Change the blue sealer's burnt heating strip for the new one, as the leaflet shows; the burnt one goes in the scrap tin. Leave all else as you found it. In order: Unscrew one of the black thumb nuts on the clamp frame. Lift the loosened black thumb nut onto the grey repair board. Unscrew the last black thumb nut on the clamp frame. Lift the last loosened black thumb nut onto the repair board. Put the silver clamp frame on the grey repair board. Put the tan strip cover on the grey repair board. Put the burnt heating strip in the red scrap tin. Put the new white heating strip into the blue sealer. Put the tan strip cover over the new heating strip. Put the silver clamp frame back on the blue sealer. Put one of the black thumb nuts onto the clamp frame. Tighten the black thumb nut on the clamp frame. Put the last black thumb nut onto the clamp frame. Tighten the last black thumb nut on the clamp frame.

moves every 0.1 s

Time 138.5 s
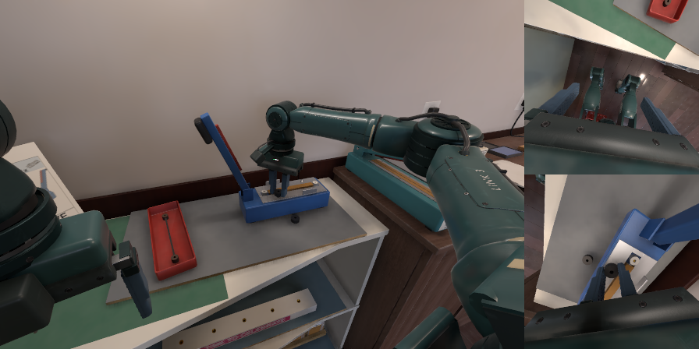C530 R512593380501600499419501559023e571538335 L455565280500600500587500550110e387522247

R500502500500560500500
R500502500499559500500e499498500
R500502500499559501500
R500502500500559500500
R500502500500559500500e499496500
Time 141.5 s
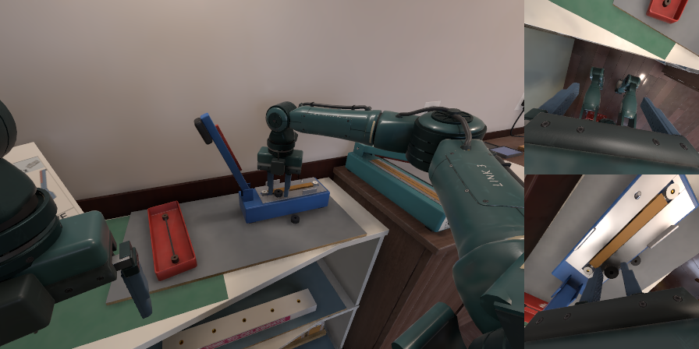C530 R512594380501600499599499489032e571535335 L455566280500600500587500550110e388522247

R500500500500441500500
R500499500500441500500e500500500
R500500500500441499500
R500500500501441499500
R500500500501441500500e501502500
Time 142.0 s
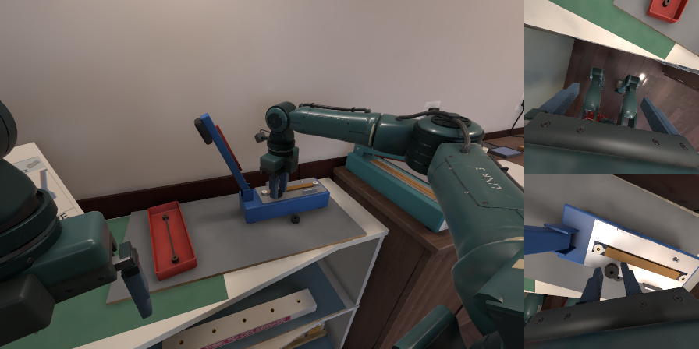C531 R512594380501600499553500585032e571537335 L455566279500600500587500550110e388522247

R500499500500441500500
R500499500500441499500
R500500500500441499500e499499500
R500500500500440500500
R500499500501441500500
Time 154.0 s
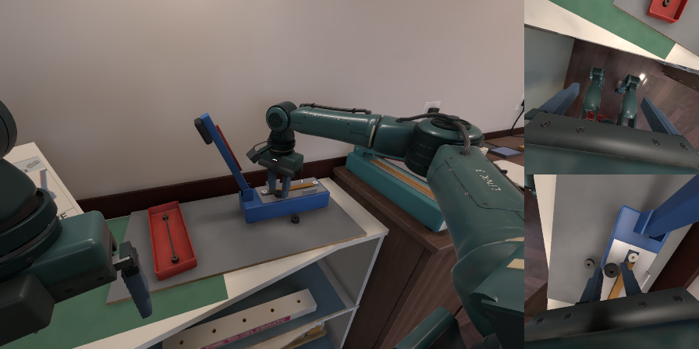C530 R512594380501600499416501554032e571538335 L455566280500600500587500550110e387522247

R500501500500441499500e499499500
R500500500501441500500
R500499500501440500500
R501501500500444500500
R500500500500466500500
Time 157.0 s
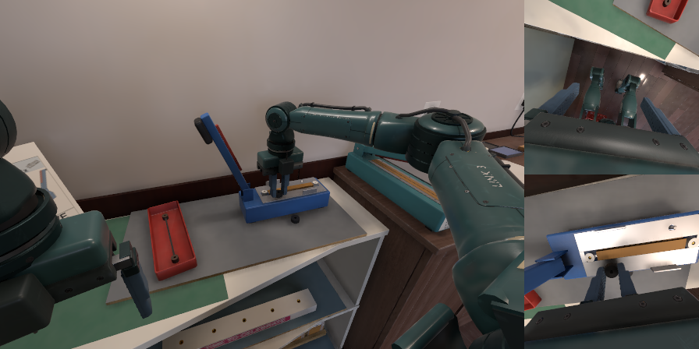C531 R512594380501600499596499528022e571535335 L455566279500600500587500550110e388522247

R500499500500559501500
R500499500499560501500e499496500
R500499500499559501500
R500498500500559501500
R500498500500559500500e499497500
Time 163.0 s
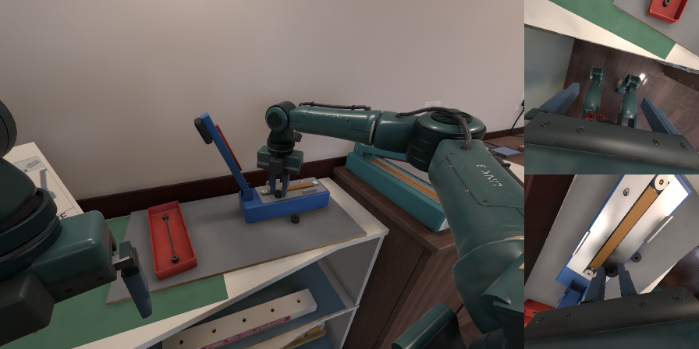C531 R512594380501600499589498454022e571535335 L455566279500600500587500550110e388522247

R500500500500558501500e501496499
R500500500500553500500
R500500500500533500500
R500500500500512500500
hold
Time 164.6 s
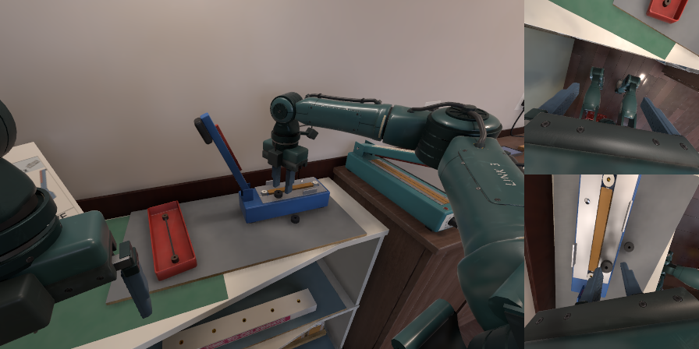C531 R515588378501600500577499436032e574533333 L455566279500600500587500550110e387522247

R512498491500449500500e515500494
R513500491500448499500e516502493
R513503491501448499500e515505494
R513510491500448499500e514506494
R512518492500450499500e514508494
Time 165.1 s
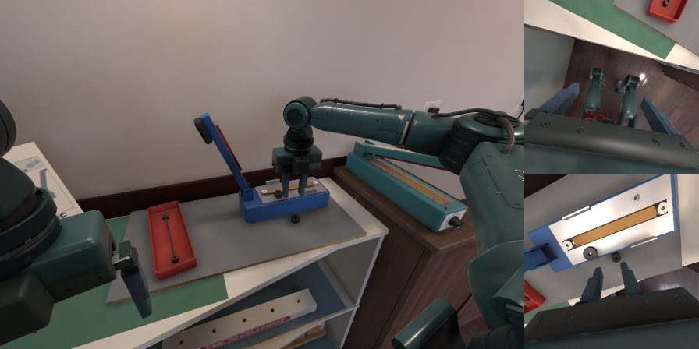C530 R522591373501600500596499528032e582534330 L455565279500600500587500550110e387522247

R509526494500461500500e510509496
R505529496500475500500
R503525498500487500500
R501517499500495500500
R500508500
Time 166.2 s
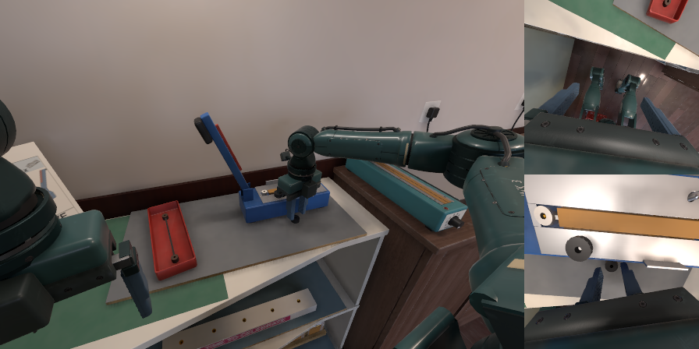C531 R524606371500600500581500559032e585540329 L455565279500600500587500550110e388522247

R500514500
R500508500
hold
hold
R500500500500500500486
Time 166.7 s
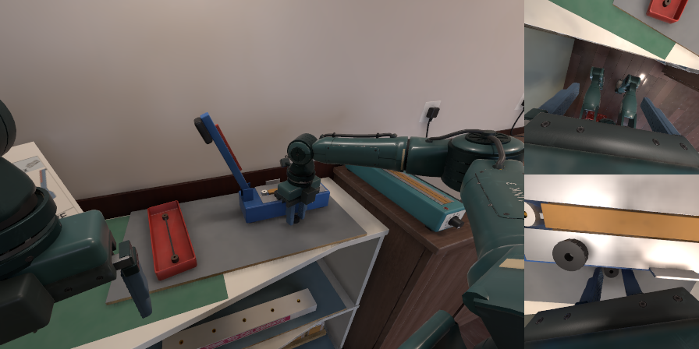C531 R524610371500600500581500559032e585542330 L455565279500600500587500550110e388522247

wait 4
R500500500500500500495
hold
hold
R500491500500495500500
R501480500500488499500
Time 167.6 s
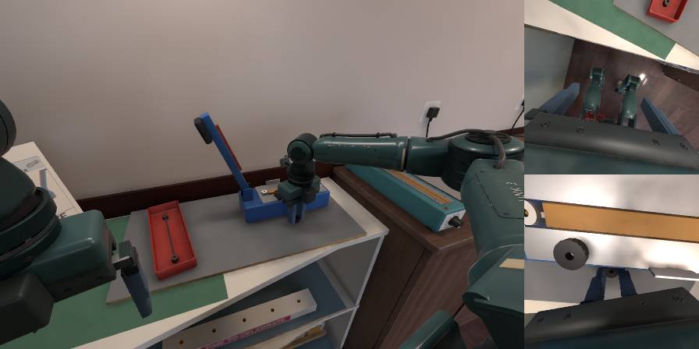C531 R524609371500600499579500561022e585541329 L455565279500600500587500550110e388522247

R503468500500475499500
R507460499500463500500e507488495
R516459498500455500500e513488491
R525463498501450499500e516492489
R536475498500448499500e523499484
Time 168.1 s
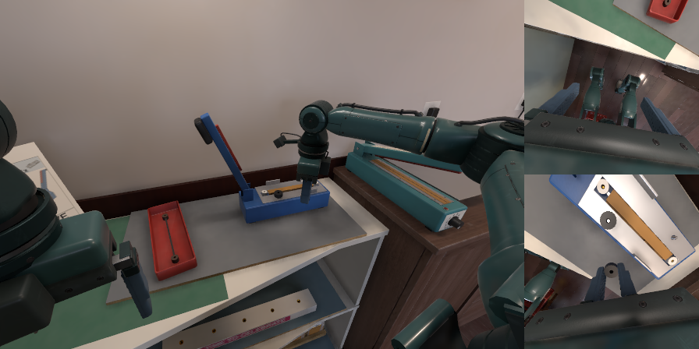C530 R531589371500600500521500598022e590536326 L455566280500600500587500550110e388522247

R543486499500449499500e526504481
R538495505500449499500e518504486
R526499514501448499500e506501495
R508500524501448498500
R493500533501448499500
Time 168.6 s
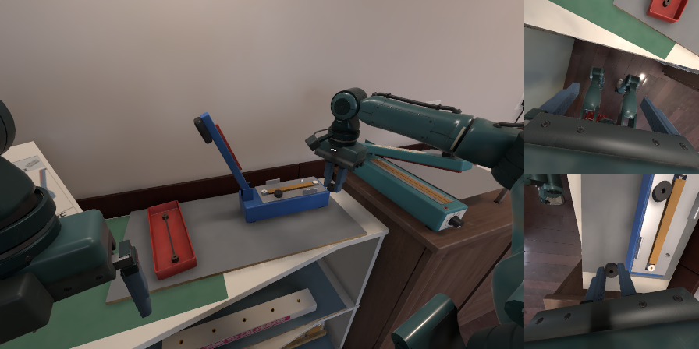C530 R546585376500600499431501572022e596537321 L455565279500600500587500550110e387522247

R480501538500450499500
R474500539501455499500
R474500535501462499500
R477500529501469500500
R483501522501478500500
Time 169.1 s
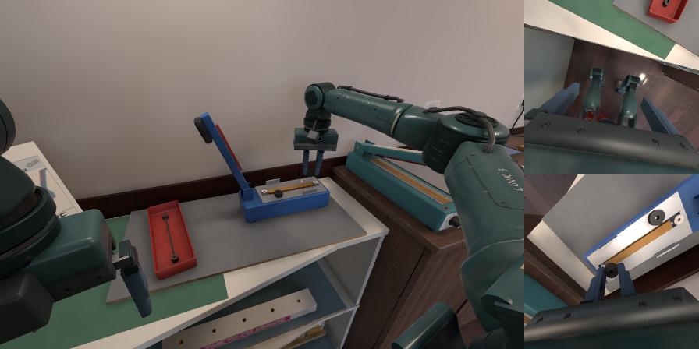C531 R535585395501600499400501502022e575535333 L455565279500600500587500550110e388522247

R489501515501485500500
R494500507501492500500
hold
hold
hold
hold
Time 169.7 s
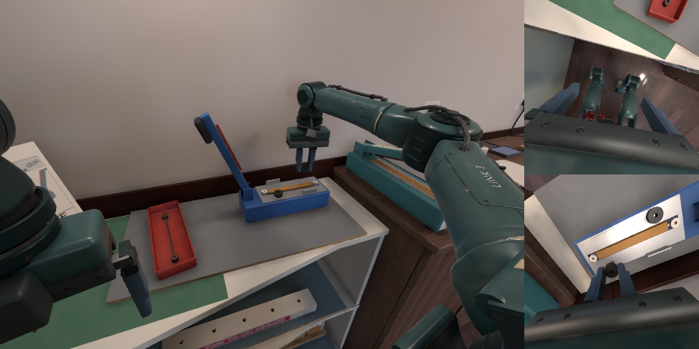C531 R532585399501600500401501488022e570536335 L455565279500600500587500550110e388522247

R500502501e499497500
R499504502
R499505502
R499506502
R500506502
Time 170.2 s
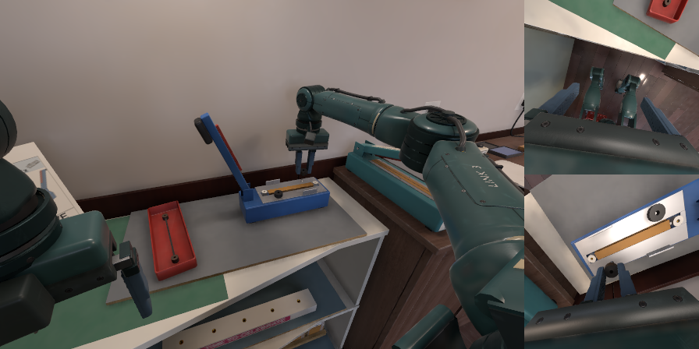C531 R532588400501600499401501488022e569536335 L455566279500600500587500550110e387522247

R500505502
R500505502
R499505501
R499506500
R500506500
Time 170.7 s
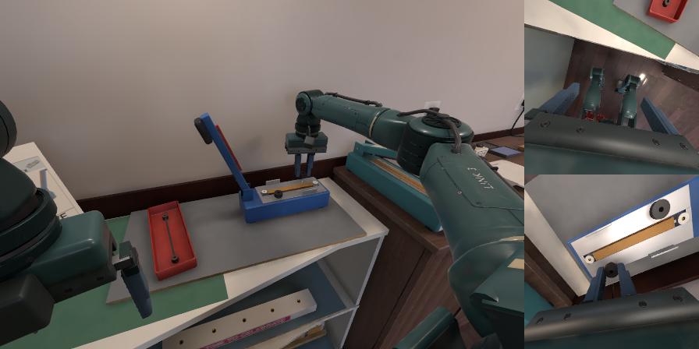C531 R531591401501600499401501488022e568537336 L455566279500600500587500550110e387522247

R501506500
R500505500
R500505500
R500505500
hold
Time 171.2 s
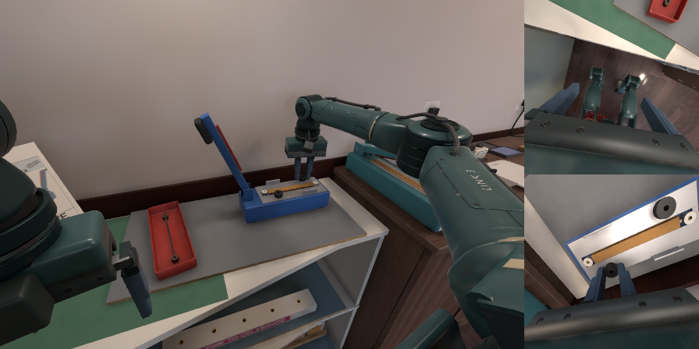C531 R531593401501600500401501488022e568538336 L455566280500600500587500550110e388522247

R500500500
hold
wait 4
R500501500
R500502500500504501500
R500502500500525501500
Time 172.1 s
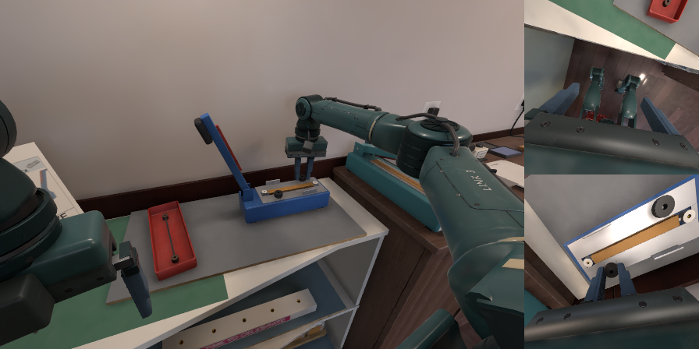C530 R531593401500600500400500495022e568539336 L455566280500600500587500550110e388522247

R500502500499547501500
R500502500499558501500
R500502500500560501500e501499500
R500502500500560501500
R500502500500560501500e501497499
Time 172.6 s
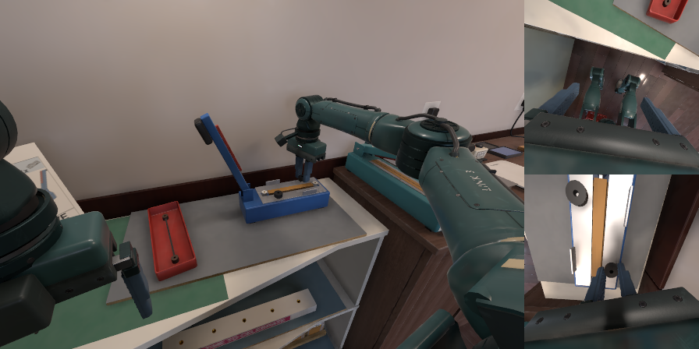C530 R532594401501600499448501586022e568539336 L455566280500600500587500550110e387522247

R500502500500560501500
R500502500500559501500
R500502500500559502500
R500502500500560501500e501499500
R500502500499560501500
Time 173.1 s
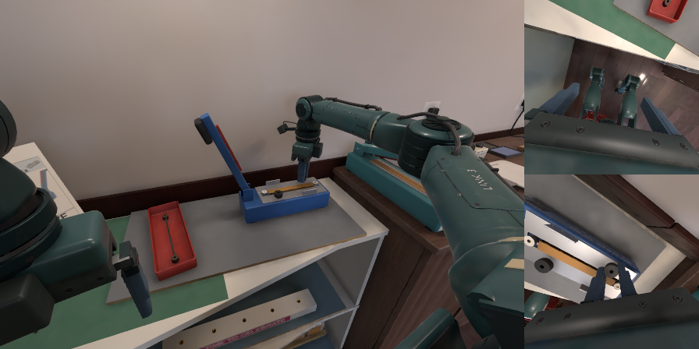C530 R532594400501600499545500589022e569538336 L455566280500600500587500550110e387522247

R500502500500559501500e500496500
R500501500500559501500
R500501500500560501500
R500501501500559501500
R500501501500559502500e500497500
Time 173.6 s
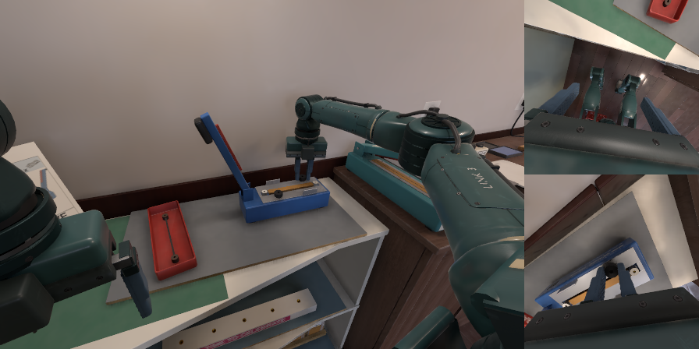C530 R532593400501600499599499488022e569537336 L455565280500600500587500550110e388522247

R500501501500559502500
R500501501500560501500
R500501501500559501500
R500501501500559501500e500499500
R500501501500559501500
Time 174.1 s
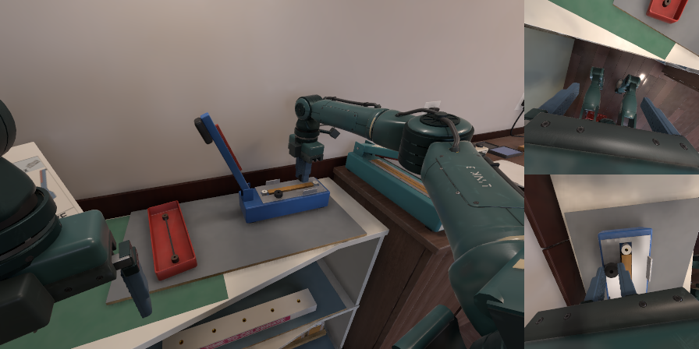C530 R531594400501600499533499406022e568537336 L455565280500600500587500550110e388522247

R500501501500559501500
R500501501500560501500e499497500
R500501501500555501510
R500501500500534501500
R500500500500512501500
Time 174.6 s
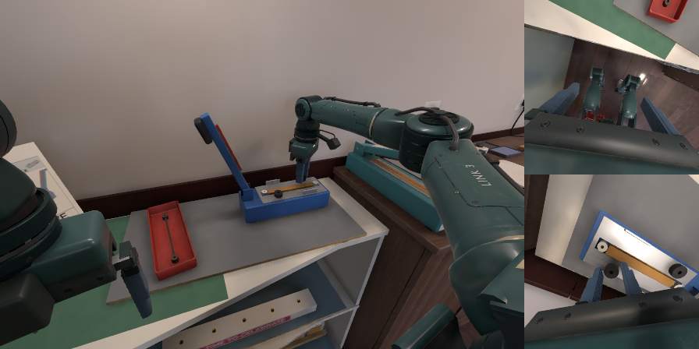C531 R531594400500600499450500414032e568536336 L455566279500600500587500550110e387522247

hold
R500500500500496500500
R500500500500475500500
R500500500500453499500
R501500500501443499500e500499501
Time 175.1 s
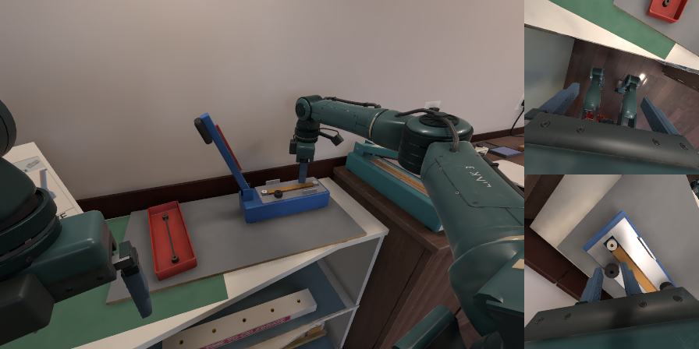C531 R531594400501600499494499400032e568536336 L455565279500600500587500550110e388522247

R500500500501441500500
R500499500500441500500
R500500500500441499500
R500500500501441499500e500498500
R500500500500441499500
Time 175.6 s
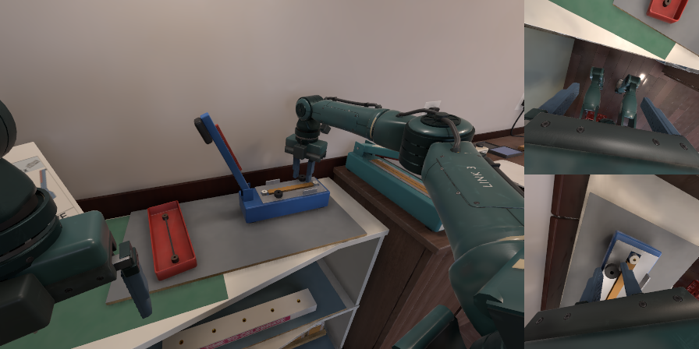C531 R532594400500600500587499451032e568536336 L455565279500600500587500550110e387522247

R500499500500441499500
R500500500500441500500
R501500500501441500500
R500499500501441499500e501498499
R500500500500440499500
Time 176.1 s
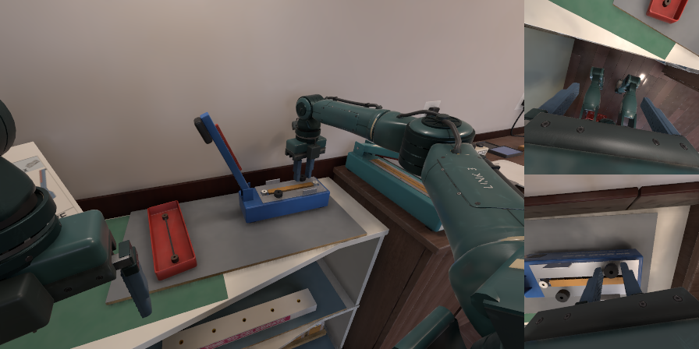C531 R531593400500600500582500557032e569537336 L455565279500600500587500550110e387522247

R499499500500441499500
R500500500501441499500
R500500500501440499500e501500500
R500500500500441499500
R500499500500441500500
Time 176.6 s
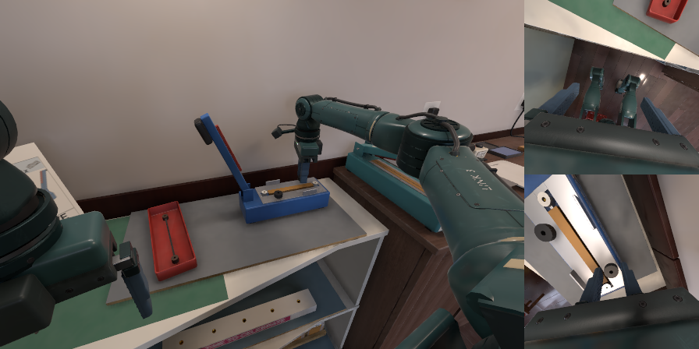C530 R531594400500600499485501599032e568538336 L455566280500600500587500550110e388522247

R501500499500441500500e501500500
R501500500501441499500
R500499500501441499500
R500499500500441499500
R500500500500441499500e499499500
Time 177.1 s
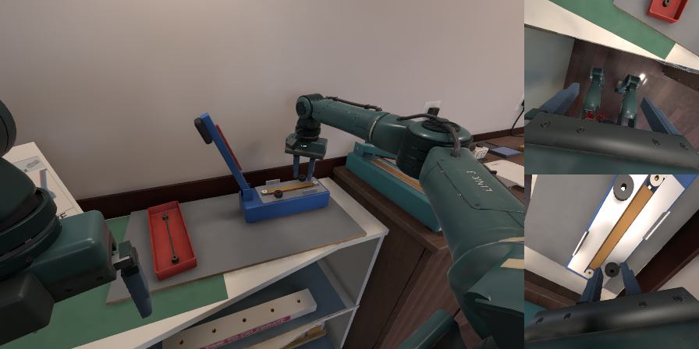C531 R532593400501600499404501530032e569539336 L455565279500600500587500550110e387522247

R500500500501445500486
R500500500501466500500
R500501500500488500500
hold
R500501500500505500500
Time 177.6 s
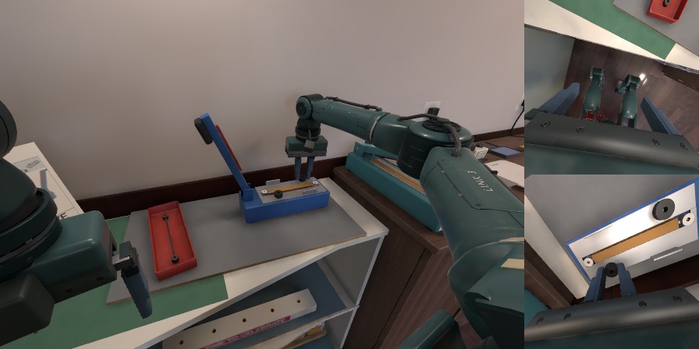C530 R531593400500600499401500489022e569539336 L455566280500600500587500550110e388522247

R500501500500525500495
R500501500499547501500e499496500
R500501500499557501500
R500501500499559500500
R501501500500559500500
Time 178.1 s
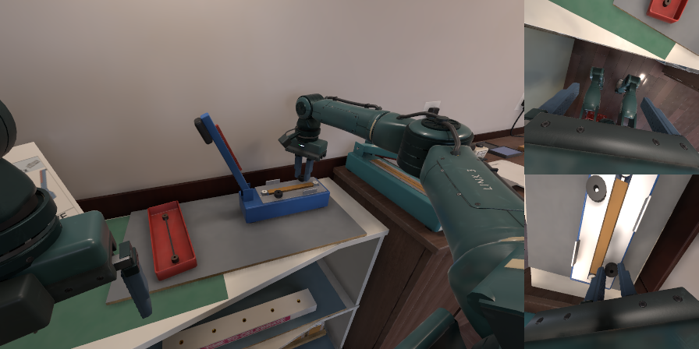C530 R531593400500600499431501572022e569538336 L455565279500600500587500550110e388522247

R500501500500559501500
R500501500499559501500e499497500
R500501500499559501500
R501501500500559500500
R501501500499560501500
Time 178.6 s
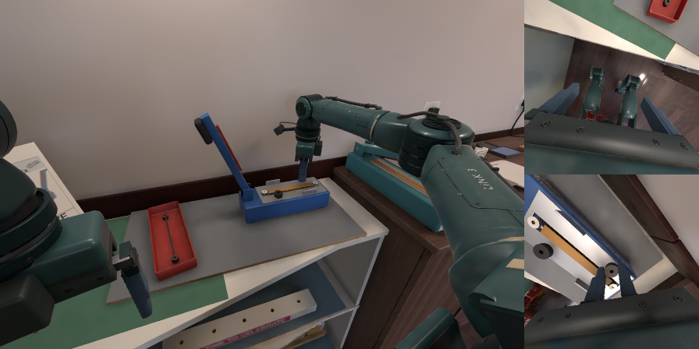C530 R532593400500600500534500594022e569538336 L455566280500600500587500550110e388522247

R500501500499560501500e499498500
R500501500499559500500
R500501500499559500500
R500501500500559501500
R500501500500559501500e501497499
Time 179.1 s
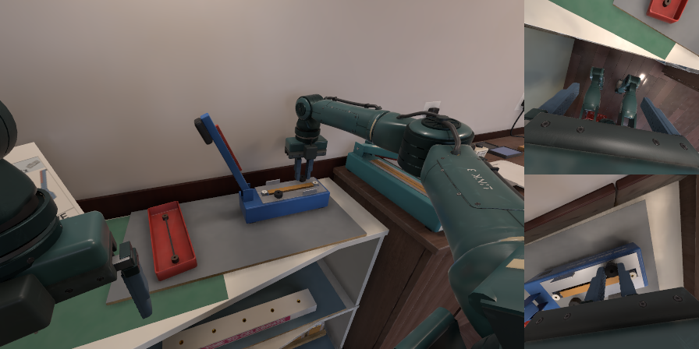C530 R531593400501600500600499510022e569538336 L455566279500600500587500550110e388522247

R500501500499559501500
R500501500499559501500
R500501500500559501500e501497499
R500501500500559501500
R500501500500559501500
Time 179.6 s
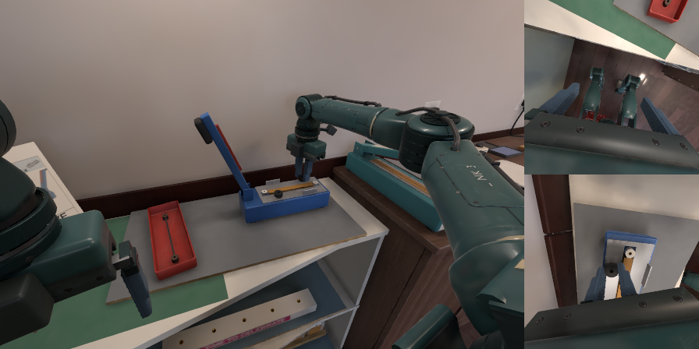C530 R531593400501600499553499415022e568536336 L455565279500600500587500550110e388522247

R500501500500559501500
R500501500500559501500e501497499
R500501500500558501500
R500501500500555501510
R500501500500535501500
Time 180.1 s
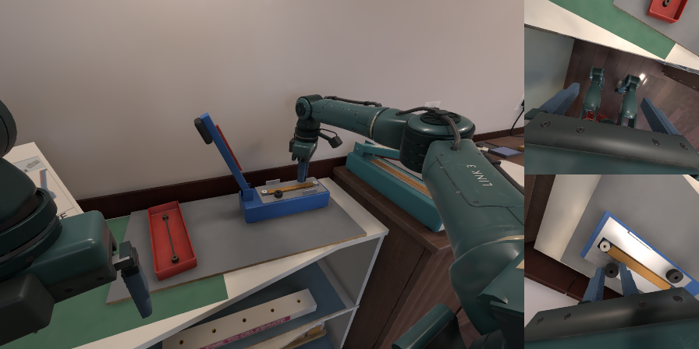C531 R532594400501600499453500412031e568536335 L455566279500600500587500550110e388522247

hold
R500499500
hold
R500499500500500500500
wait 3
R500500501500475500500
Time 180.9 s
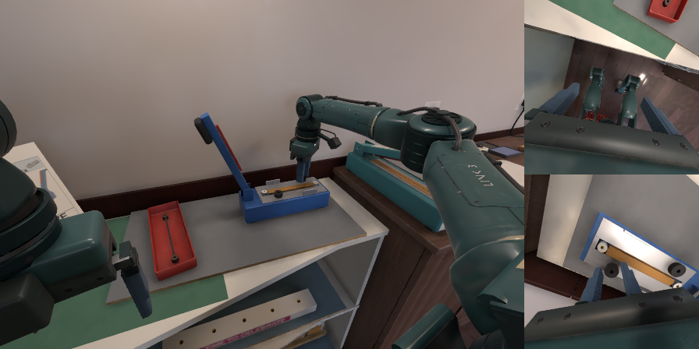C531 R532593400500600499449500414032e569536335 L455566279500600500587500550110e388522247

R500500501500450499500e498499500
R500501500500442499500
R500500500501441500500
R501500500501441500500
R500500500500441499500e499501500
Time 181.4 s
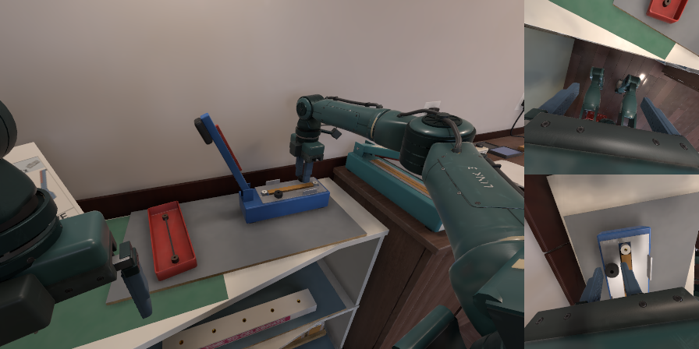C531 R532593400500600500548500412032e569537335 L455566279500600500587500550110e387522247

R499500500500441499500
R499499500500441499500
R501500500501441499500e501499500
R500501500501441500500
R500500500500441500500
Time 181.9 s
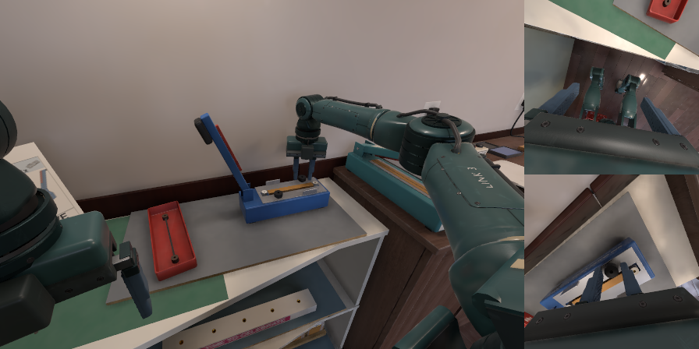C531 R531593400500600500600500505032e569537336 L455566279500600500587500550110e387522247

R500500500500441499500
R500500500501441499500e499498501
R500500500501440499500
R500499500501441499500
R500500500500441499500
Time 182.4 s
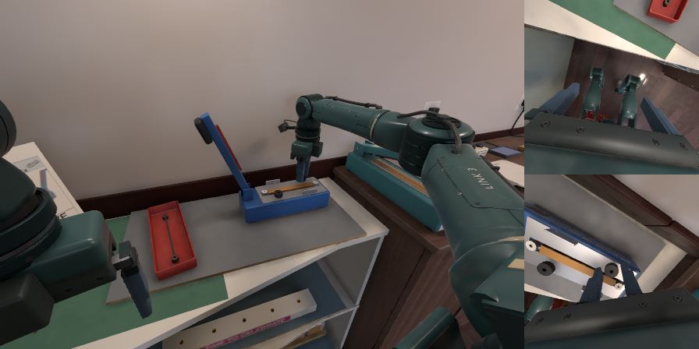C531 R531593400500600500539500592032e569538336 L455565279500600500587500550110e388522247

R500500500500441499500e499499500
R500500500500441499500
R500500500500441500500
R500501500500442500500
R500500500501442499500e501500500
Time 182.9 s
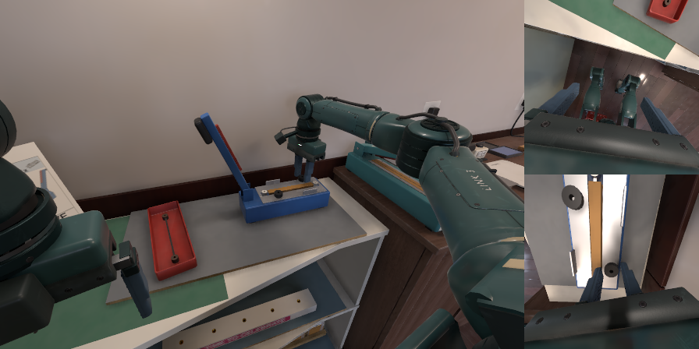C531 R531593400500600499435501576032e568539336 L455565279500600500587500550110e388522247

R500499500501441499500
R500499500501441500500
R500501500500444500486e499500501
R500501500500465500500
R499499500501488500500
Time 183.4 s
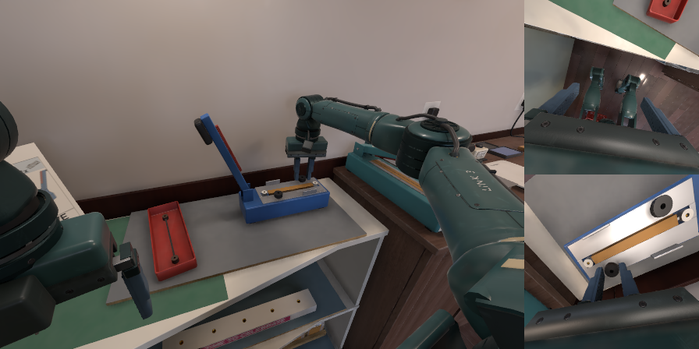C531 R531593400500600499401500490023e568539336 L455566279500600500587500550110e387523247

hold
R500500500500504500500
R500500500499525500495
R500500500499548500500
R500500500500558501500e500499501
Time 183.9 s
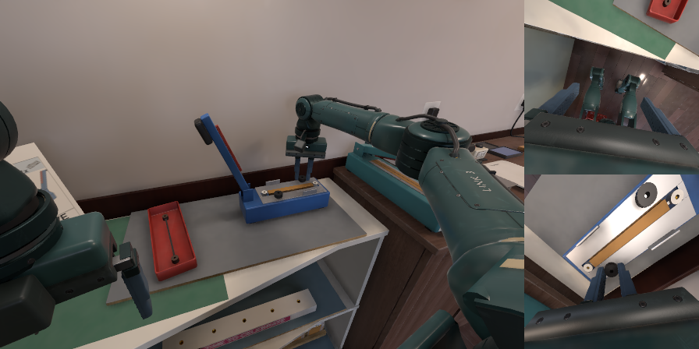C531 R532593400501600499403501525023e568539336 L455566279500600500587500550110e387523247

R500500500500558501500
R500500500500559501500
R499500500500559501500e499497501
R499500500500559501500
R499500500500559501500
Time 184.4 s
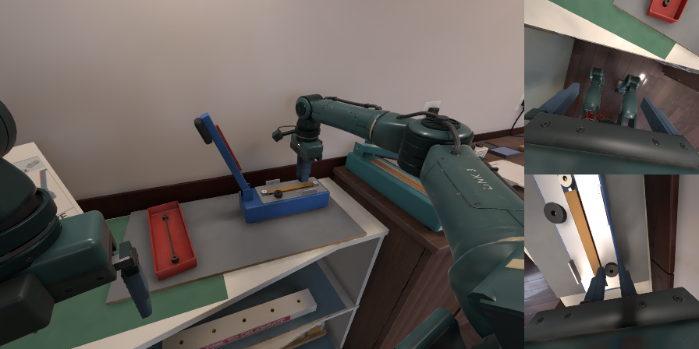C530 R532593400501600499479501598023e569538336 L455565279500600500587500550110e387522247

R499500500499559501500e499499500
R499500500500559501500
R499500501500559501500
R499500501500559501500e499499500
R500500501500559501500
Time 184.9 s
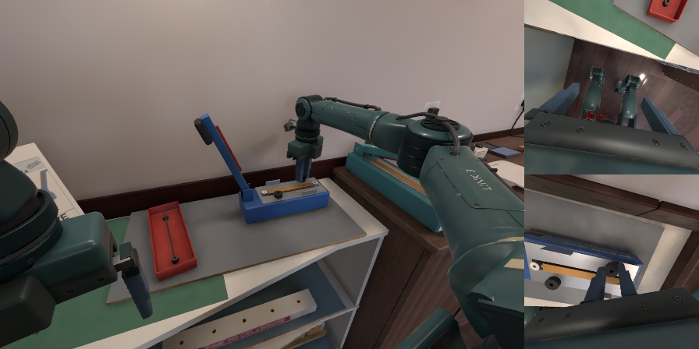C530 R531594400501600499579500562023e568538336 L455566280500600500587500550110e387523247

R500500501500560501500e500496499
R500500501500560501500
R500500501500559501500
R500500501500559501500
R500500501500559501500e499496500
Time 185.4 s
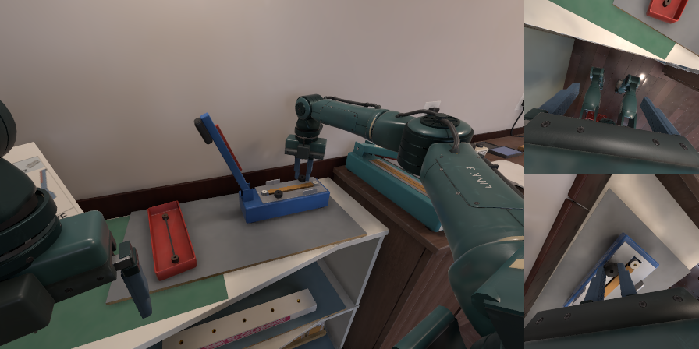C530 R531593400501600499590499456023e568537336 L455565279500600500587500550110e387522247

R500500501500560501500
R500500501500560501500
R500500501500559501500
R500500501501559501500e502497499
R500500501500559501500
